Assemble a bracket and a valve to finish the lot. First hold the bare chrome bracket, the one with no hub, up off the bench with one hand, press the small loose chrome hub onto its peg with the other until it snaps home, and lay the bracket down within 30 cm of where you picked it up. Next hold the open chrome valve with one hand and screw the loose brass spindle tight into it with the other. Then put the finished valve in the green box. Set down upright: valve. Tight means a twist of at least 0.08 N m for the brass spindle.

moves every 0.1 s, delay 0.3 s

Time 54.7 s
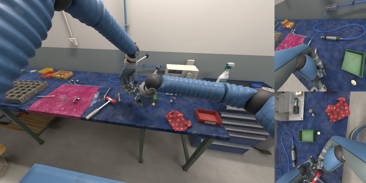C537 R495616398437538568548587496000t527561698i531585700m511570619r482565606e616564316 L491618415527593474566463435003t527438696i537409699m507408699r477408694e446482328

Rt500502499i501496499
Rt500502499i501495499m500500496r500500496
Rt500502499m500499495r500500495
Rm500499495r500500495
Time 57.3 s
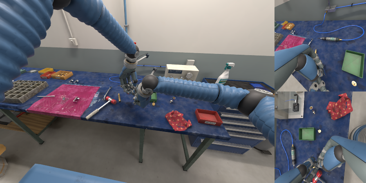C537 R491619402437538568548587496000t526564697i532582700m511571602r481568591e612566318 L491618416526593475565464433004t526435695i536407700m507403700r477400697e446482327

R489505515 L511497486
R489505516
R489505516 L512497485r501515495
R489504516 L512497484
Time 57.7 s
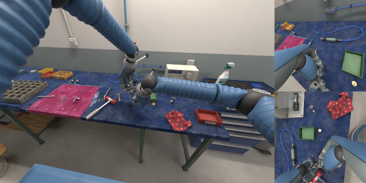C537 R490620403437538568548588496000t526565697i532583700m511572601r481569590e611567318 L491617416526594476565465432005t526432694i537404700m508399701r477394697e446481327

Lt504483493r501516494
Lr501517494
Lm500520493r501517494
Lr501516494
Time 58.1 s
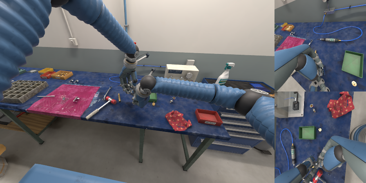C537 R489621403437538568548588496000t525566697i532584700m511572601r481569590e610567319 L491617416526594477564466431006t525431694i537403701m508395702r478388698e446480326

hold
Lr500515495
Lr500514495
Lr500514495
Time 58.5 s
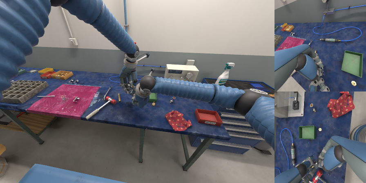C537 R489621404437538568548588496000t525566697i532584700m511572601r481569590e610567319 L491616416526594477564466431006t525430693i537403701m508393703r478385697e447480326

Lt505485494r500513496
Lr500511496
hold
R496498511 L507502485r500511497
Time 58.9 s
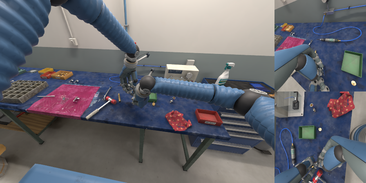C537 R489621404437538568548588496000t525566696i532584700m511572601r481569590e609567319 L491616416526594477564466431006t525429693i538403701m508392703r478383696e447480326

R499495509 L506504485t503493497r500509497
R504492503 L504505487
R509489498 L503505489r499508497
R513487494 L500506491r499506498
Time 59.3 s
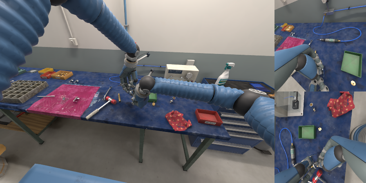C537 R488622403437538567548587496000t525567696i532584700m511572601r481569590e609567319 L492616416526594477564466431000t527423691i537409699m507391704r479381695e447480326

R516486491 L499506494
R514488491i505468486 L498505496r500502500
R510492492 L498502498t503490496r500502500
R506495494i505469486 Lm500510496r500502500
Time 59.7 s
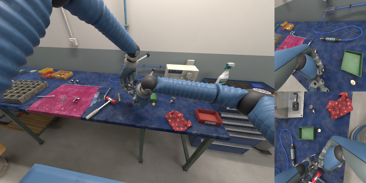C537 R492619401437538568548587496000t525566697i532584700m511572601r481569590e613566318 L492617415526593475565464433000t527425691i537412698m507402701r478388693e447481327

Lr500502500
Li499514495r500502500
Lt504488495m501506498r500502500
Lr500502500
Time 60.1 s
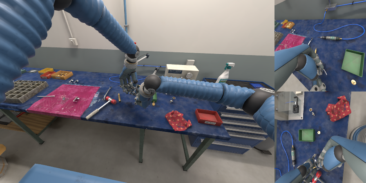C537 R494618399437538568548587496000t525565697i531583700m511572601r481569590e615565317 L491618415527593474566463435000t526426692i537411698m507409698r478390693e447482328

Lr500502500
Lr500502500
Rt504518493i504482492m500499504r500499504 Lr500502500
Rt502496499i500504498m500499509r500498508 Lr500502500
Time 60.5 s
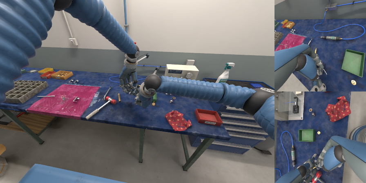C537 R495617399437538568548587496000t525565697i531583700m511572601r481569590e616565317 L491618415527593474566463435000t526427692i537411699m507410698r478393693e447482328

Rt501481501i497522502m500497513r500496515
Rt500480501i497521501m500498513 Lr500502500
Ri498515501m500498506r500499508
Rt500495500m500500504 Lr500502500
Ri499501500m500501502r500500501
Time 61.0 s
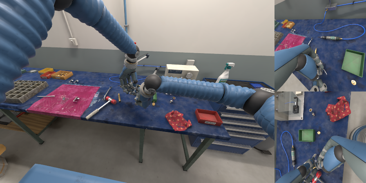C537 R495617399437538568548587496003t526554697i530597701m511569613r482565602e616565317 L491618415527593474566463435000t526426692i537411699m507410698r478395693e447482328

Rt500501500 Lr500502500
hold
Lr500502500
hold
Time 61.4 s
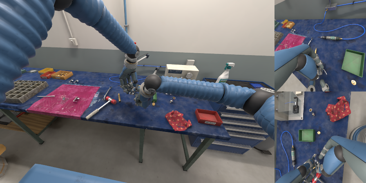C537 R495617399437538568548587496016t526545697i528605700m511569619r482565607e616565317 L491618415527593474566463435000t526426692i537411699m507410698r478398692e447482328

hold
R500499498501499501500 Lr500502500
R501500498502498503500
R502502498504497505500e512517491
R503504499506496507500 Lr500501500
R504505499508495510500 Lr500501500
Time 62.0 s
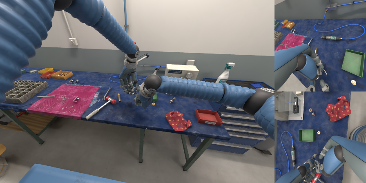C537 R494618399437537568548588497015t526546697i528605701m511569619r482565607e616565316 L491618415527593474566463435000t526426692i537411699m507410698r478401692e447482328

R504507499509494511500
R505507499510494512500 Lr500501500
R504507498510494512500 Lr500501500
R504507498510494513500 L500498499r500501500
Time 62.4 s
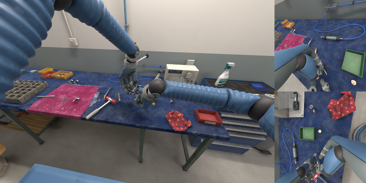C537 R495619399431527567540592505015t526546697i528605701m511569619r482565607e623572312 L491618415527593474566463435000t526426692i537411699m507410698r478402692e447482328

R504507498510494513500 Lr500501500
R502506499509494512500 Lr500501500
R502506499508495510500 Lr500501500
R499504501506496507500 Lr500501500
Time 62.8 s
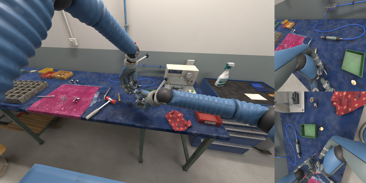C537 R495620400425512565529595515015t526546697i528605701m511569619r482565607e629578306 L491618415527593474566463435000t526426692i537411699m507410698r478403692e446482328

R496502501504497504500 Lr500501500
R494500503 Lr500501500
R493499504 Lr500501500
R492499504 Lr500501500
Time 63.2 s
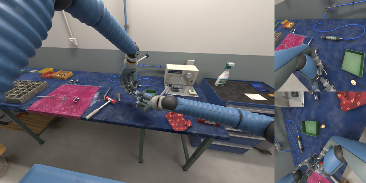C537 R495621400421498561517595525015t526546697i528605701m511569619r482565607e634587299 L491618415527593474566463435000t526426692i537411699m507410698r478404692e446482328

R493498504 Lr500501500
R494498503 Lr500501500
R496498502 Lr500501500
Lr500501500
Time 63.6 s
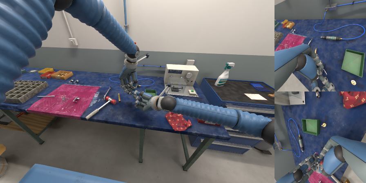C537 R493622401420497560516595526015t526546697i528605701m511569619r482565607e632587300 L491618415527593474567463435000t526426692i537411699m507410698r478405692e447482328

Lr500501500
Lr500501500
Lr500501500
hold
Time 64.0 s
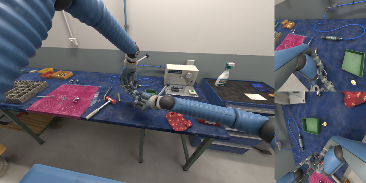C537 R492621402420498560517595525015t526546697i528605701m511569619r482565607e631587301 L491618415527593474567463435000t526426692i537411699m507410698r478408692e447482328

Lr500501500
hold
Lr500501500
Lr500501500
hold
R499499498 Lr500501500
R498499498
Lr500501500
hold
Lr500501500
R500498499
Lr500501500
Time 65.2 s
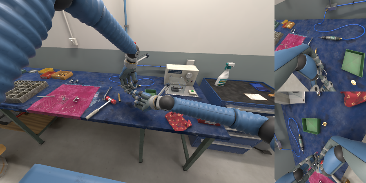C537 R492622402420498560517595525015t526546697i528605701m511569619r482565607e631587301 L491618415527593474566463435000t526426692i537411699m507410698r478410692e447482328

hold
Rt500503501i500495500 Lr500501500
hold
R500498499t500504500i500494500 Lr500501500
Rt500505500i501494500
Rt500505500i501494500 Lr500501500
Rt500505500i501494500
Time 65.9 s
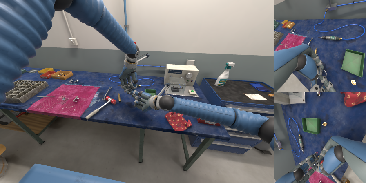C537 R492621402420498560517595525010t526549698i528600701m511570619r482565607e631587301 L491618415527593474567463435000t526426692i537411699m507410698r478411692e447482328

Rt500505500i500500499 Lr500501500
Rt501504499i501494498r500500499
Rt501512496i502485495m500500496r500500496 Lr500501500
Rt502518494i504477493m500499495r500500495
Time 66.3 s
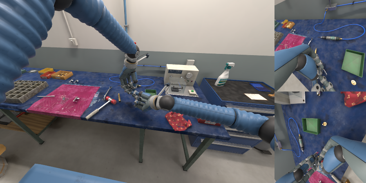C537 R492621402420498560517595525003t526554698i529596701m511570619r482565607e631587301 L491618415527593474566463435000t526426692i537411699m507410698r479412692e447482328

Rt502520493i504476492m500499495r500500495 Lr500501500
Rm500500495r500500495
R500497500i504476492m500500495r500500495 Lr500501500
R500497500501500501500m500500495r500501496
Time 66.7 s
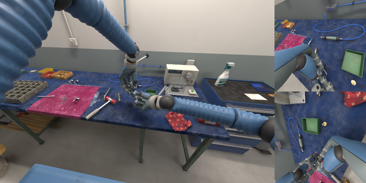C537 R492622402420498560517595525000t527556698i529595700m511569615r482565602e631587301 L491618415527593474567463435000t526427692i537412699m507410698r479413692e447482328

Rm500500495r500501496 Lr500501500
Rm500500495r500501496
Rm500500495r500501496 Lr500501500
hold
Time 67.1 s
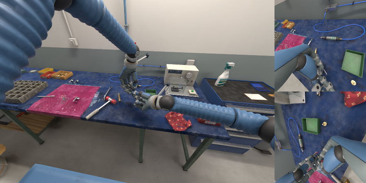C537 R492621402420497560516595525000t527556697i529595701m511569608r482566596e631587301 L491618415527593474567463435000t526427692i537411699m507410698r479414692e447482328

Rm500501497r500502498 Lr500501500
hold
R500498499m500502498r500502498
hold
R501498498 Lr500499500
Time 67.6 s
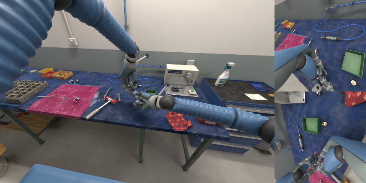C537 R492621402420497560516595525001t527556697i529595701m511571602r482568591e631587301 L491618415527593474567463435000t526427692i537412699m507410698r479416692e447482328

hold
R502498497
R503497497 Lr500501500
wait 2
R502498498
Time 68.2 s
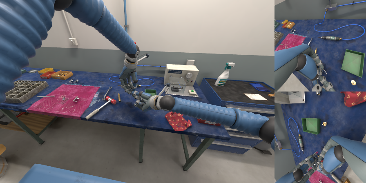C537 R492621402420497560516595525001t527556697i529595701m511572601r482569590e632587300 L491618415527593474567463435000t526427692i537412699m508411698r479415692e447482328

Lr500499500
R501498498
Re497504500
Lr500501500
hold
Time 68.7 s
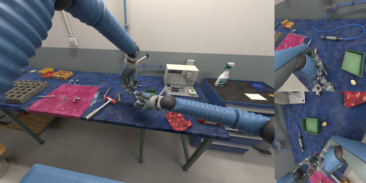C537 R493621402420497560516595525001t527556697i529595701m511572601r482569590e632587300 L492618415527593474567462436000t526428693i537412698m508411698r479415692e447482328

hold
Li499513495r500499500
Lt503495498i499507497m500501499r500495501
Lt501510503i500497500m500494501r499489501
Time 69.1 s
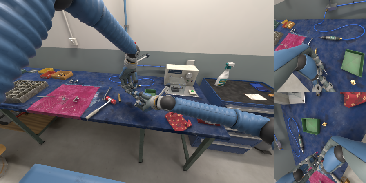C537 R493621402420497560516595525001t527556697i529595701m511572601r482569590e632588300 L492618415527593474567462436000t526428693i537412698m508411698r479416692e447482328

Lt501521505i500489501m500489502r500487501
R500498499 Lt500521505i500489501r500489501
Lt499517504
Rt502513496i503482494 Lt499508501
Rt501507498i502488496m500501499 Lt500502500
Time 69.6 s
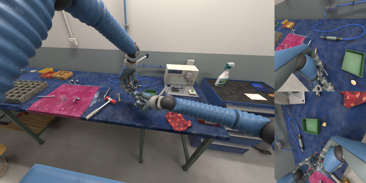C537 R493621402420497560516595525001t526556697i529595701m511572601r482569590e632588300 L491618415527593474567463435011t527441696i537405699m508403699r478404693e446482328

Lt500499500
R499498499i501489497 Lt500498500
R498498499t501509498
R498498500
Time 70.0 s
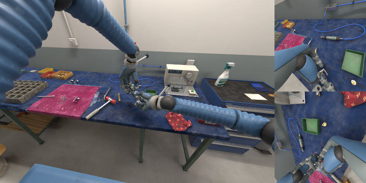C537 R493621402420497560516595526003t526554698i530594700m511572601r482569590e632588300 L491618415527593474567463435026t526452698i537400700m507400700r478400694e447482328

hold
hold
hold
L499497499
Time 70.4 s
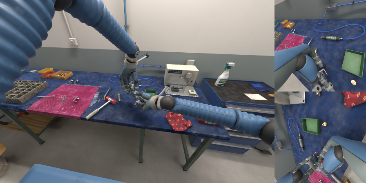C537 R493621402420497560516595526004t526554698i529594700m511573600r482569590e632588300 L491618415527593474567463435024t526450698i537400700m508400700r478400694e447482328

R500499498 L498495500
R503500496 L494488503e493508508
R506503494 L491482507
R510506491500500499500 L485474511501499502500
R511508489500498497500 L479470513503498503500
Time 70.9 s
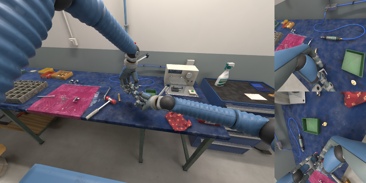C537 R493621402420497560516595526003t526554698i529594700m511573600r482569590e632588300 L491618415527593474567463435024t526450698i537400700m508400700r478400694e446482328

R510508490501496493500 L472468515506496507500
R508507494501493489500 L466468515508494510500
R504505498502490485500t502511497i502488496m500499501 L460469515511492514500
R501503501502487482500t502513497i502486496 L457471515512491516500e528494488
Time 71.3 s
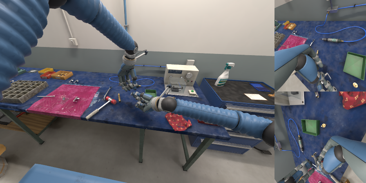C537 R495624400420498560517595526003t526554698i529594700m511573600r482569590e635587298 L486611419525594476568465436024t526450698i537400700m508400700r478400694e444479326

R499502503502486480500t502515496i503484495e491453523 L457473514513491517500e531497488
R497501503501486478500t502517495i503482494 L460476513512492516500
R496501503501486477500t502518494i503479493 L468481510510493513500
R496500503501486477500t503520493i504477492 L477485507507495510500
